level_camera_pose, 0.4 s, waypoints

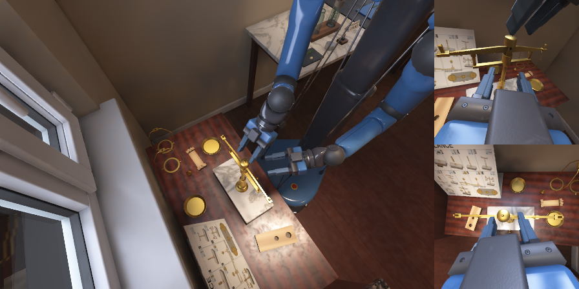R 62 686 335, -42 83 -37, -66 1 75, 48. L 151 765 323, -98 21 -6, -6 0 100, 50. Base. Camera 1054, -6 88 48, 100 6 0
R515671334458583463434501575048 L538691331402521494494500600050 B500500500

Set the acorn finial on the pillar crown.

R498676344458583463433500575048
